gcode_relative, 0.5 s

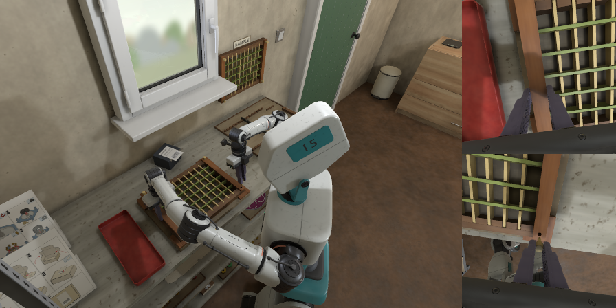R 291 -249 122, -15 9 -98, -50 -87 0, 14. L 583 22 90, 0 0 -100, -50 -87 0, 29. Base. Camera 136 623 1147, 17 -70 -69, -96 -26 2

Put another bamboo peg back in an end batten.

T1 G91 G1 X-0.2 Y0.0 Z-18.9 A0.0 B0.0 C0.0 S0.0
T2 G91 G1 X0.2 Y0.2 Z-8.8 A0.0 B0.1 C-0.5 S0.4
